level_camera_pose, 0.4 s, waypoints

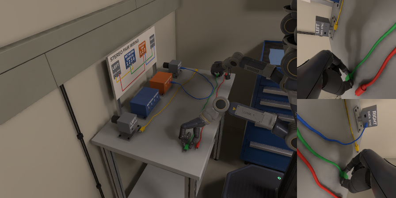R 405 722 1296, 26 81 53, -90 0 44, 4, tips 15 34 125, 15 61 126, 6 44 74, -10 40 66, -21 39 60. L 107 722 678, -25 81 -53, 90 0 -43, 4, tips 15 -32 124, 16 -59 126, 7 -43 74, -10 -40 66, -22 -39 59. Base. Camera 736, -5 56 83, 100 9 0
R601680574526581553410500544004t500500500i500500500m500500500r500500500l500500500 L527680420475581447590500457004t500500500i500500500m500500500r500500500l500500500 B500500500

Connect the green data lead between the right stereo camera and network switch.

R601675574525581553410500543000t501509497i502489496m500500497r500500497l501500497 L527675420474581448589500455000t501490497i502511497m500500495r500500495l502500495
